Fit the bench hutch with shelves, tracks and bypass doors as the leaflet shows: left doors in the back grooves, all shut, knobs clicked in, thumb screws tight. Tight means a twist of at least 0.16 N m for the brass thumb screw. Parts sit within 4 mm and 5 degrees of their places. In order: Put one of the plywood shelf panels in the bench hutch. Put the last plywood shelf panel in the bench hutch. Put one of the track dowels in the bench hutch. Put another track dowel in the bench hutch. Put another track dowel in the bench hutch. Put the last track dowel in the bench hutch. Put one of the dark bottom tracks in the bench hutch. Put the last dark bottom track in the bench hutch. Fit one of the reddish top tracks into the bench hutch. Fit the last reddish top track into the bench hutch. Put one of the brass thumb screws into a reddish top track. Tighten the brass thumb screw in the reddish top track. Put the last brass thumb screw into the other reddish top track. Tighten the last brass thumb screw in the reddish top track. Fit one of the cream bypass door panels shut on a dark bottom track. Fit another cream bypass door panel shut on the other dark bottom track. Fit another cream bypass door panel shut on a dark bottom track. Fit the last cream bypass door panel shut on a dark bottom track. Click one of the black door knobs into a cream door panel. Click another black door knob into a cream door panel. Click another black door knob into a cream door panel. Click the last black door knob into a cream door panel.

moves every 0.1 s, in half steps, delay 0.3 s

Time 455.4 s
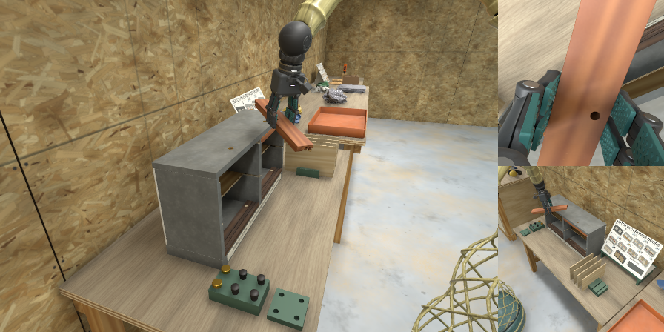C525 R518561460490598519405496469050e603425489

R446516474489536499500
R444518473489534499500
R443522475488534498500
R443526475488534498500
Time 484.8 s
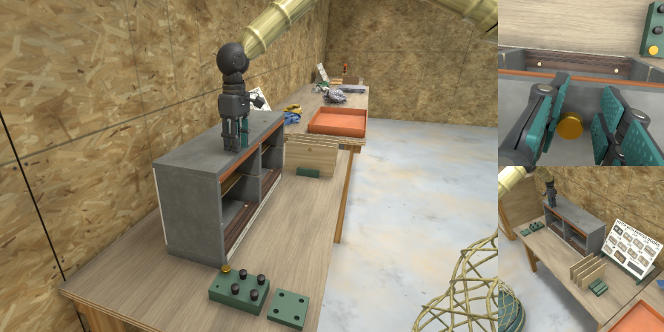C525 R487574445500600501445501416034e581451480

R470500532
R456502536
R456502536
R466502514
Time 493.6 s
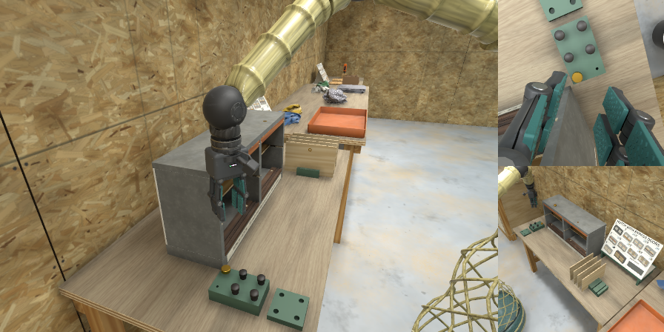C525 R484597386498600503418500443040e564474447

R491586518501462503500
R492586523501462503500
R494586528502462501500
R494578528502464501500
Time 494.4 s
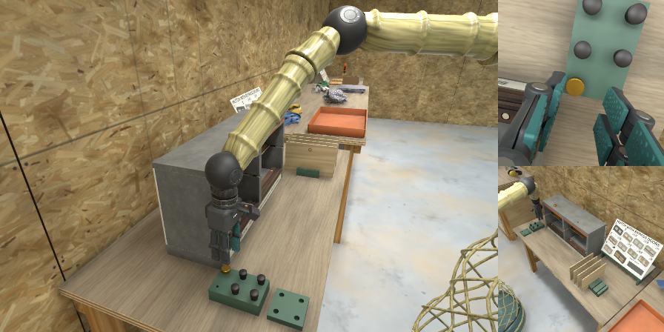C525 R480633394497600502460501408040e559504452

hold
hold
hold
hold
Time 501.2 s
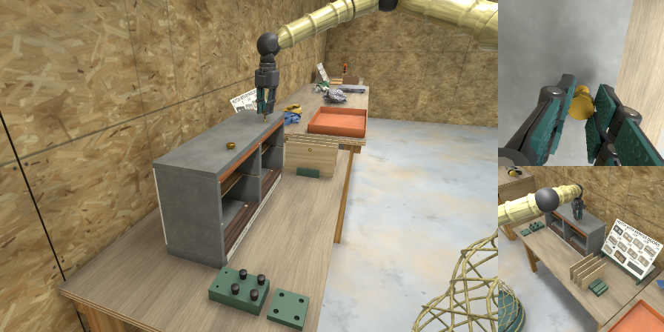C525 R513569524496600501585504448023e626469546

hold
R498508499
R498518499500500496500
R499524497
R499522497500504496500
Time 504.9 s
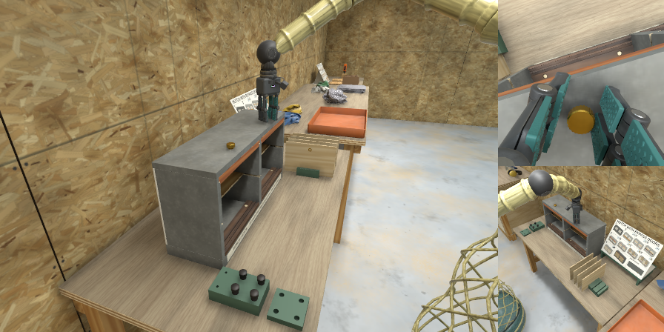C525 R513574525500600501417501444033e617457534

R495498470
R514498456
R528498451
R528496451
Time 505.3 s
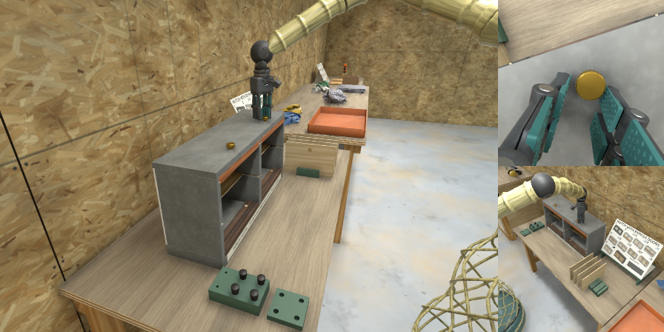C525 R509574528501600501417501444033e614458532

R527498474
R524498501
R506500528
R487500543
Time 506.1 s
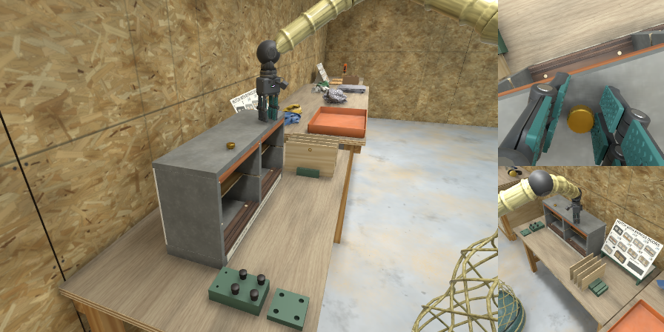C525 R513574525500600501417501444034e617457534

R483498489
hold
R498500495
R497500494
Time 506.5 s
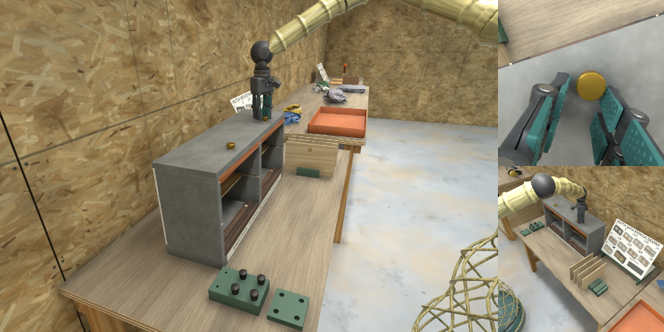C525 R508574529501600501417501444033e614459533

R498500490
R509500475e501486494
R520500458
R527498449
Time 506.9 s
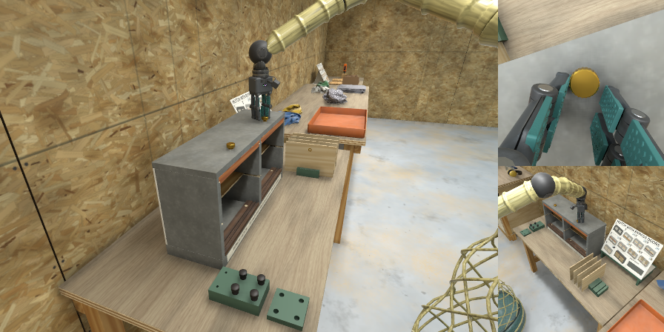C525 R508574529501600501417502444034e613459532

R529496454
R528496476
R524496501
R507500526
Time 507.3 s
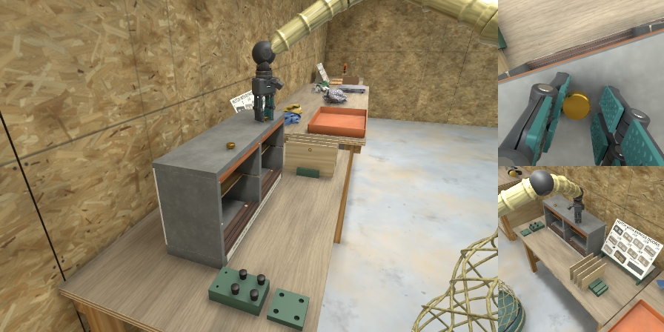C525 R513575522501600502417502444034e616454531

R485500542
R474502550
R475502548
R475500525
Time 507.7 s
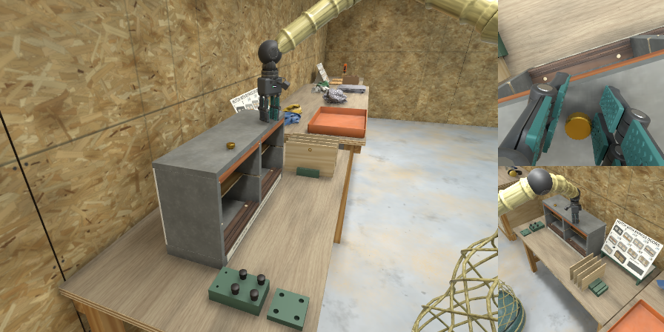C525 R515574522500600501417501444034e617455533

R479500498
R494500469
R514498456
R527496449
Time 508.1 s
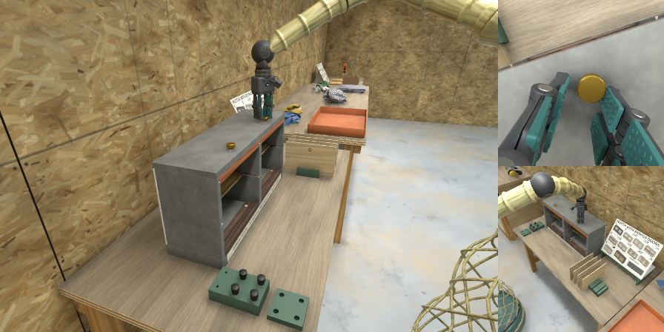C525 R509574529501600500417501444033e614459533

R528496451
R527498474
R524498501
R506500528
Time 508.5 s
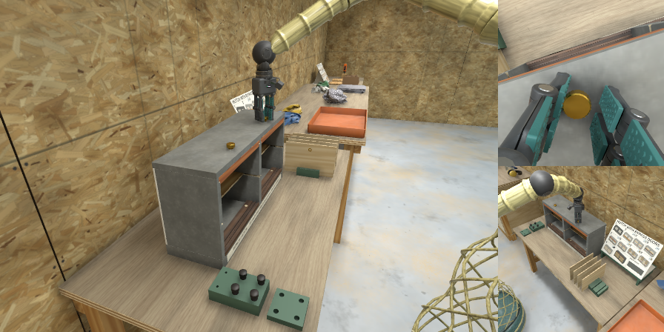C525 R513574522501600502417501444034e616455532

R487500543
R476500550
R473500547
R474500524
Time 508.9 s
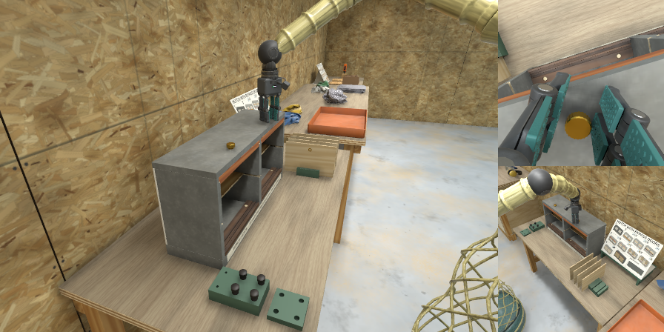C525 R515574522500600501417501444034e618456534

R479500498
R495500470
R514498456
R527496449e507472490
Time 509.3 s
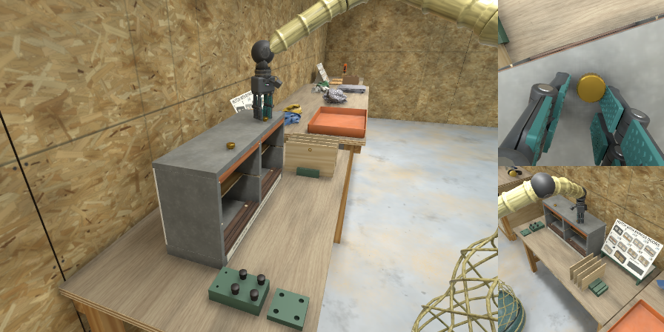C525 R509574529501600500417501444033e614459533

R529496450e507472490
R528498472
R525498500
R507500529
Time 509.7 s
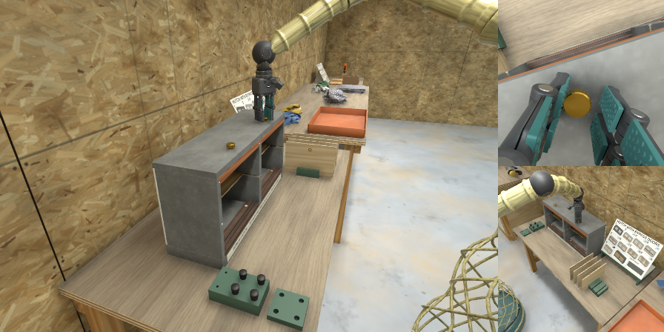C525 R513574522501600502417501444033e616454531

R487500545
R473502551
R472504549
R480504530
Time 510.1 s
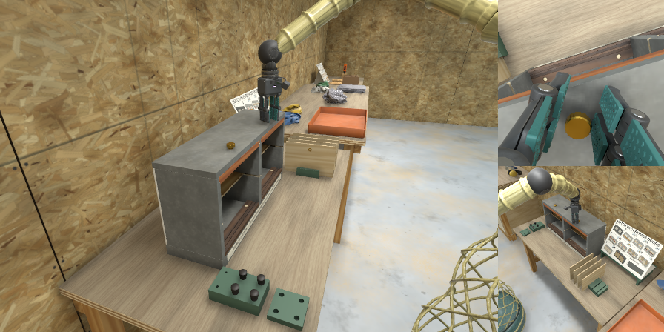C525 R515574522500600501417501444034e617455533

R490504506
R505502478
R516500465
R514496473
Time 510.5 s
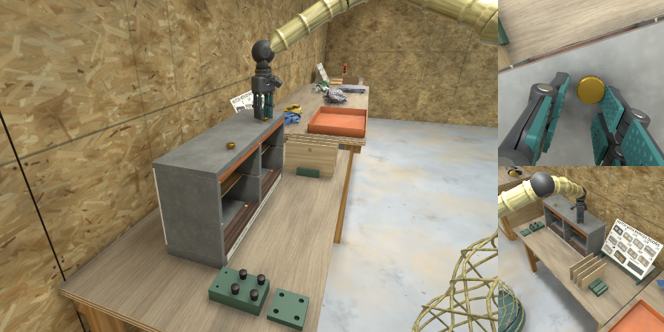C525 R510574529501600500417501444033e615458533

hold
R499500497
R500500500
R500500500500500500468
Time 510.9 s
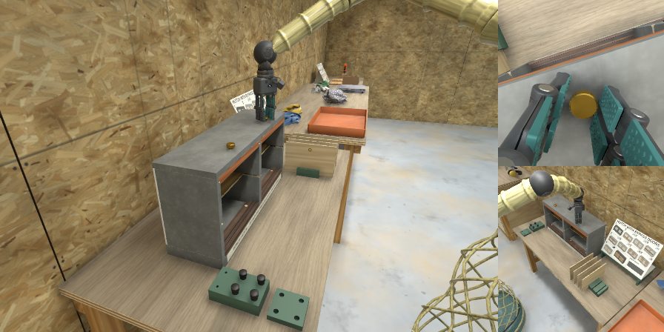C525 R513574524500600501417501444033e616456533

hold
hold
hold
R503498499500504500500
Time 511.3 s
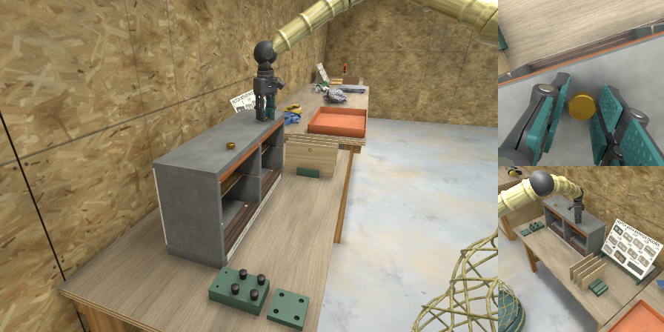C525 R512574524500600501417501444023e616456533

R503498499500530500500
R503498499500560500500
R501498498501584498500
R501500498501600498500e479466459
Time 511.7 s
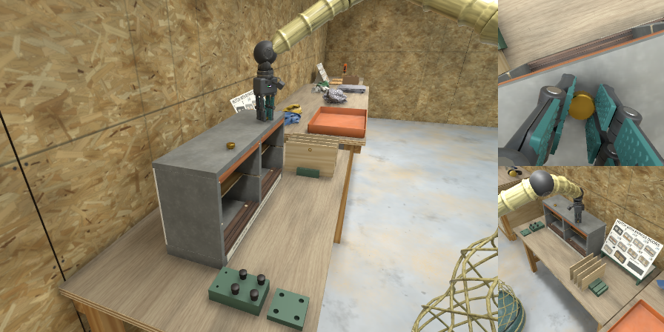C525 R512574524500600501415501447023e616455532

R501500498501606498500
R504502497503606499500
R504502497503606499500
R504502497500604500500
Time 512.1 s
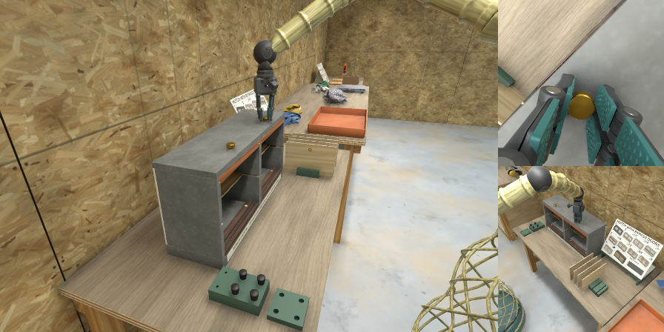C525 R512574525500600500400500507023e612449525

R504502497498594499500e475474453
R504504497501578498500
R504504497501550498500
R504504497501526498500
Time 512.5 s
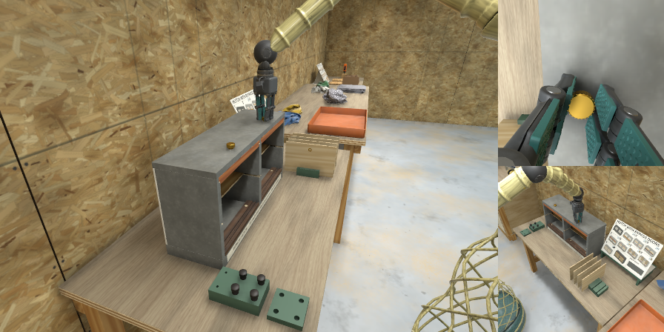C525 R512574525500600501432499574023e608443516

R504504497499514497500
R504504497498510499500
hold
hold
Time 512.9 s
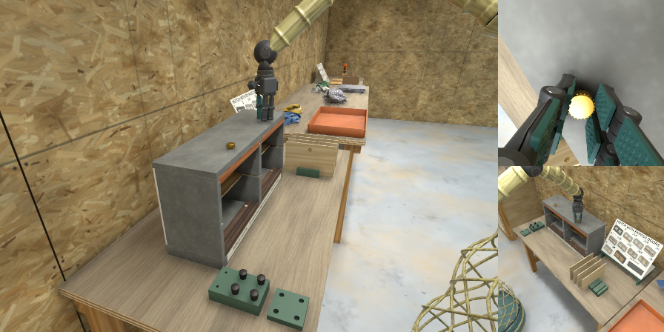C525 R512574525500600501458499591022e605441511

R504504497501502498500
hold
hold
hold
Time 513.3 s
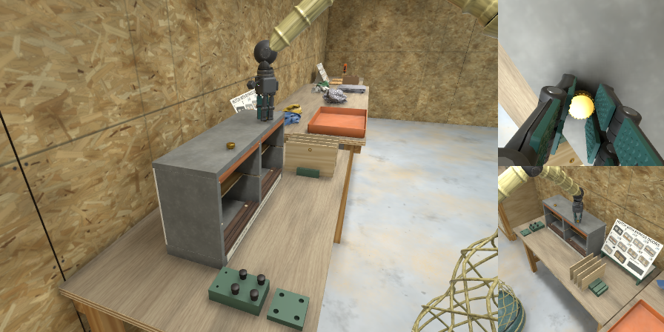C525 R512574525500600501461499592022e605441511

hold
R504504497501502498514
hold
hold
R498498499500500500500
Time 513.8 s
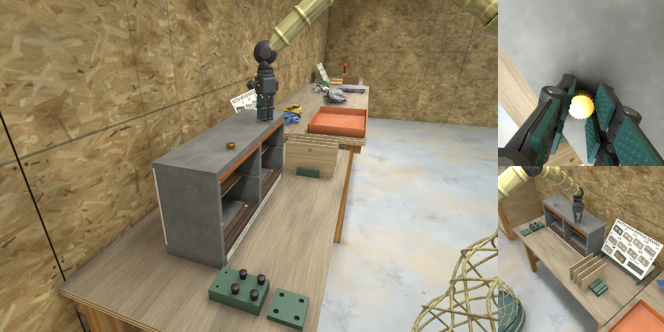C525 R512574525500600501462499592025e605441511

R498496499
R501478498
R505456498500498500500
R528446499502486496500
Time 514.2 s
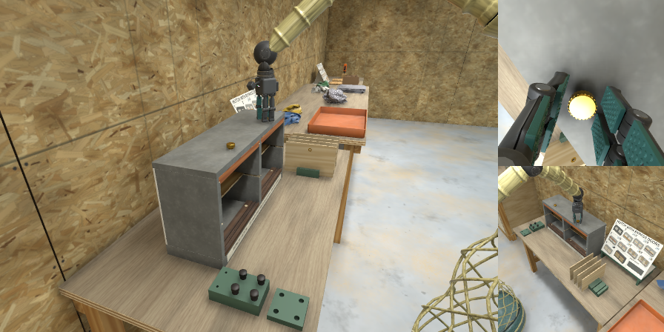C525 R512574525501600501462499593036e605441511

R553448499504474488500
R564454498506468485500
R566462499507466486500
R564468500507466486500
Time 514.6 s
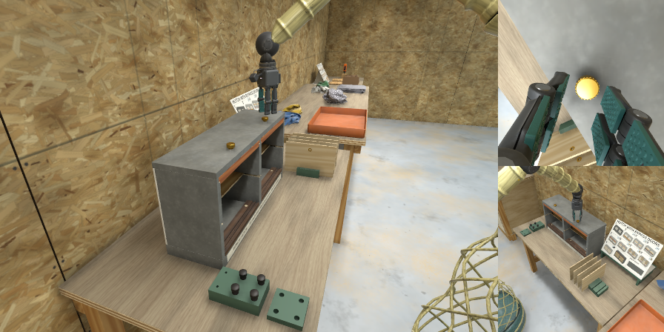C525 R518564525504600503453500588036e611434511

R562470499508466484490
R557476499511466483500
R553482499513468484500
R547486500515468485500
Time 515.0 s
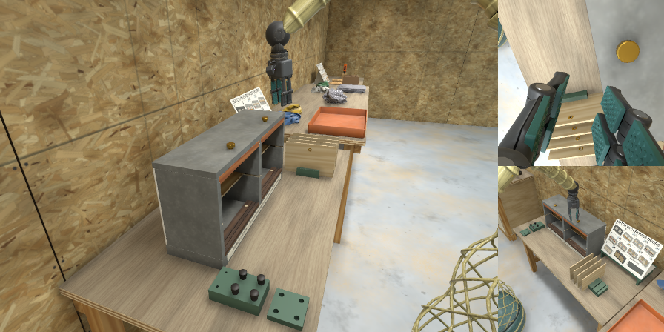C525 R532557525512599510433501574034e619426510

R545492501515468485500
R542496502515468485500
R541502504516468486500
R537506504517468489500
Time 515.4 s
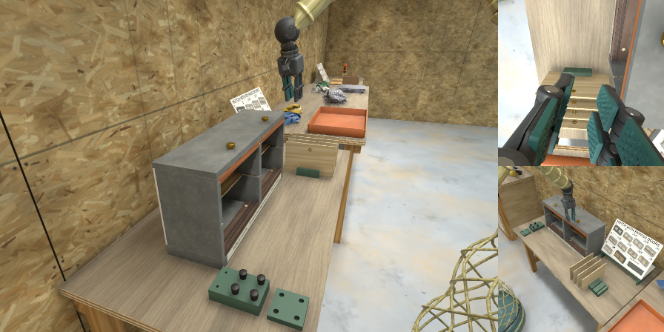C525 R542554525518595524417502556026e622420505

R535508503516468491500
R534514504516468491500
R531520505516466491500
R530526507515466492500
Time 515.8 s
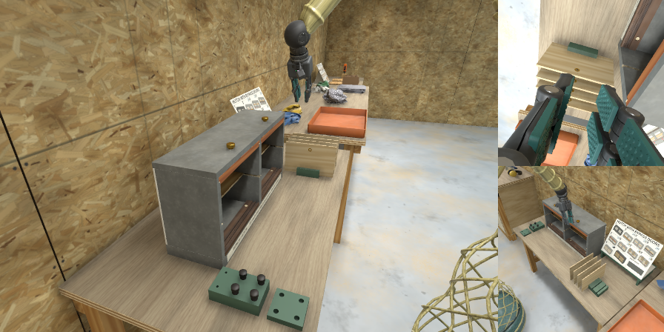C525 R550555526519590539407504535026e622415497

R529530509516468495500
R529534513515466497500
R528538515512464499500
R528544519508464502500
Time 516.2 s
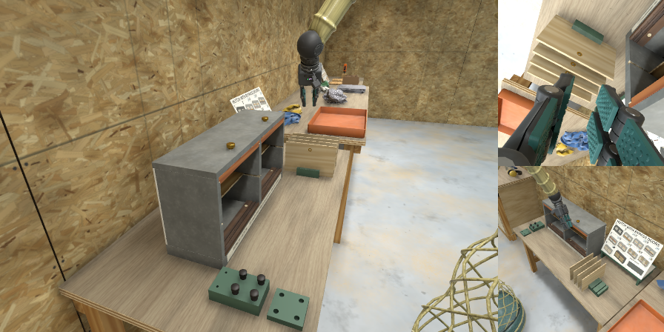C525 R557561528512584554401507512026e617413488

R529550522505464503500
R527554526503464504500
R524554528500464504500
R522556532495464504500
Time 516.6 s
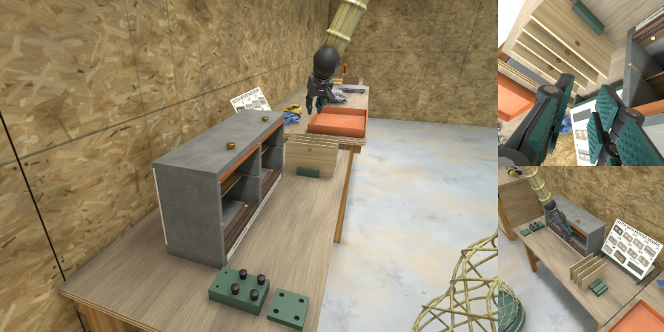C525 R563570532496580561401507485026e611414481

R517558536491464504500
R511556540490464502500
R505552541488464498500
R501548541487466495500e543538586
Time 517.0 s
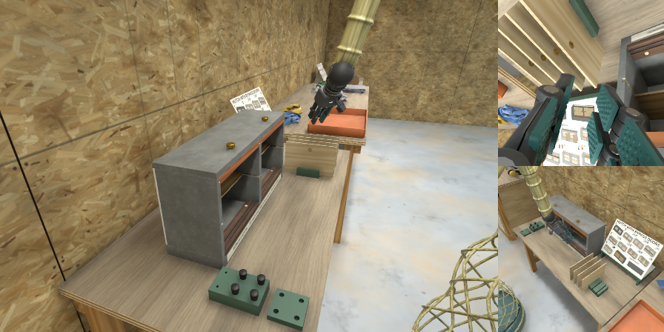C525 R568582539479581555409504459026e615421499

R496544541486468493500
R492540541484468487500
R488538539483470484500
R487534538484472483500
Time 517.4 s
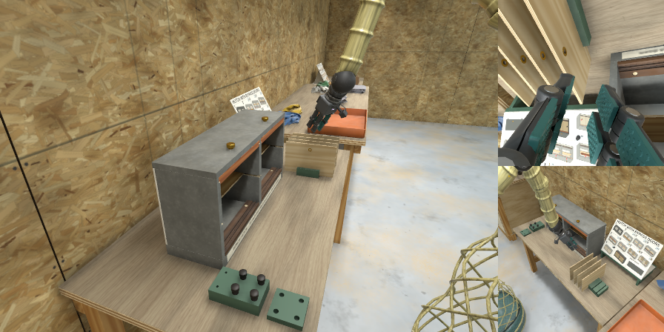C525 R568593548470587540422503437026e623429517

R485530537485472481500
R481528535486472479500
R481526535487474477500
R480526533487474477500
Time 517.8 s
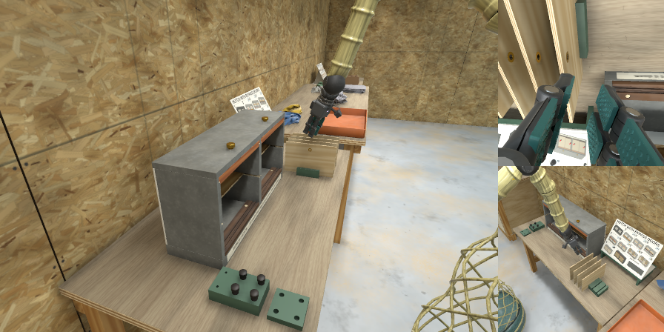C525 R566601557476594523438503421026e614435516

R480524533484476478500
R484520530485478481500e456552493
R485516524490482485500e470544500
R493510514494490490500e484528501
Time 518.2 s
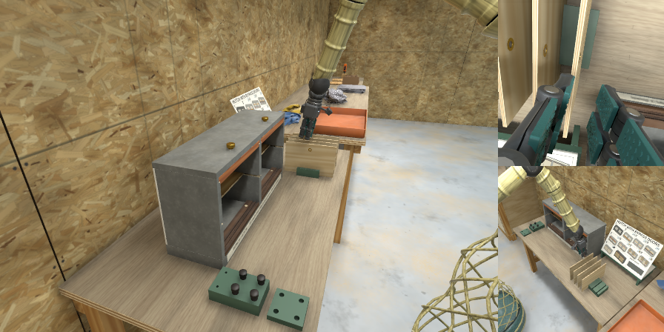C525 R561607564489599509455503411026e599446508

Re494510499
hold
hold
hold
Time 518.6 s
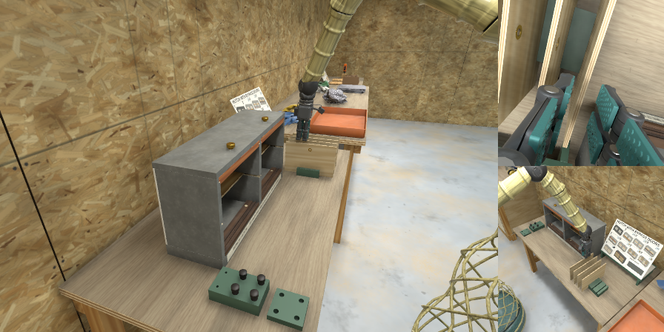C525 R559610568497600502463501407026e595452508

hold
hold
hold
R498514499
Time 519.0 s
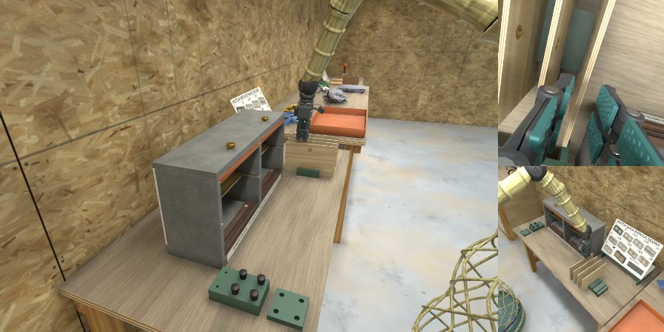C525 R559609567496600503463501407026e595452508

R496530500501498503500
R495538502
R497534501
R498520499500500500500
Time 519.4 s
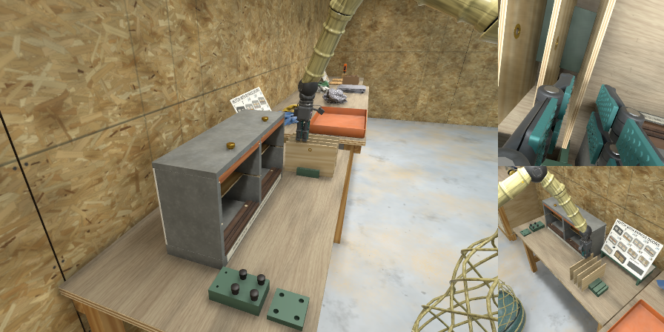C525 R559613568496600503464501407026e594454509

hold
hold
R501498498500500500474
hold
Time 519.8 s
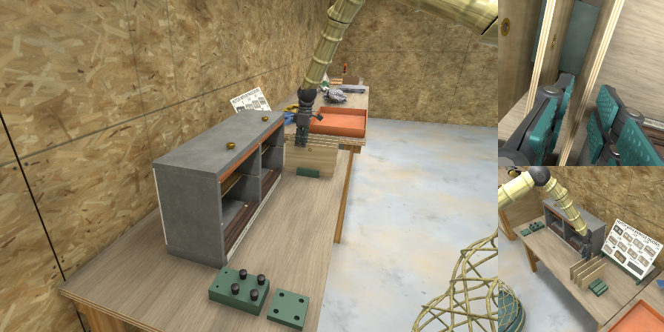C525 R558618568496600503464501407026e593458511

hold
R501498498
hold
hold
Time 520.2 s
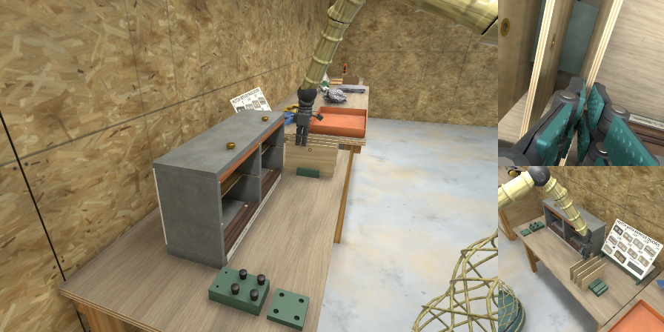C525 R558618568496600503464501407006e593458511

hold
R500474500
R501450498
R509432491504498502500
R520432479509494505500
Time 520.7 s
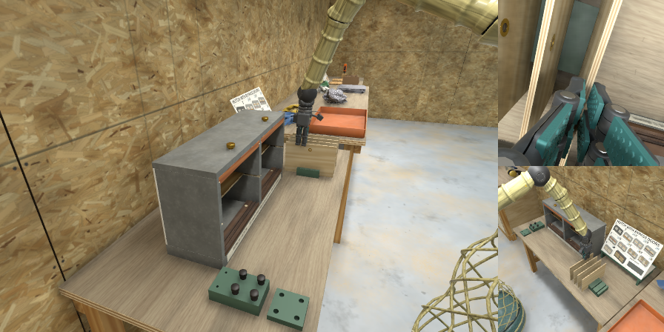C525 R558617568496600503464501407006e594457511

R539448460518490509500
R560470441524486515500
R568482432527484514500
R568486427527484512500
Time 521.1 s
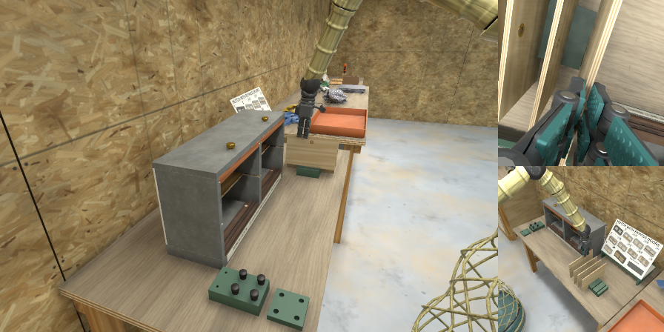C525 R561604565492599507467504406006e600442507

R564490425531486510500e542466511
R560496421532486508500e514484499
R555502418534488504500
R549510415533490502500
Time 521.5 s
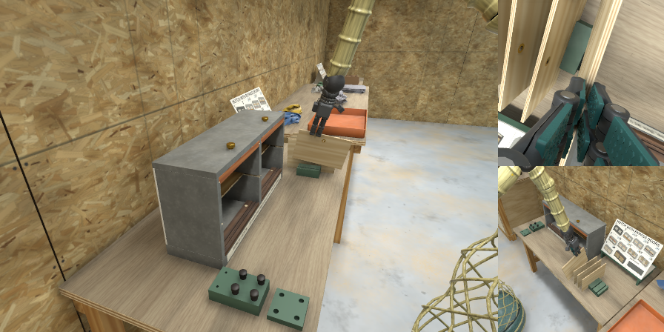C525 R576601551479594527476522405006e614431511

R540520411536494496500
R530530409536496492500
R515536408533496486500e382574397
R504536412529498479500e411572421
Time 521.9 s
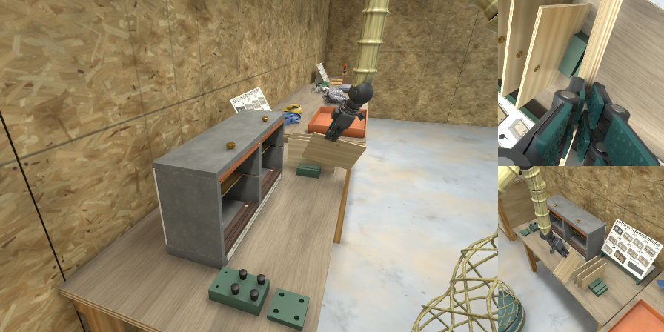C525 R587602533473584548483545412006e603435502

R496532426524498472500e421558402
R490526438519498469500
R479520446515498467500
R475514453514496465500
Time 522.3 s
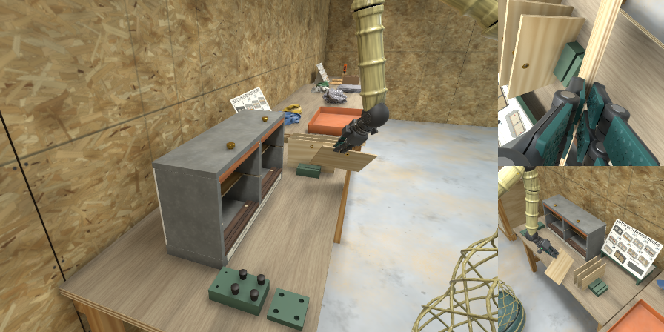C525 R590609514482573566492566425006e581450480

R476508465512494465500
R474506473510494464500
R473504479507494465500
R470502480505494464500
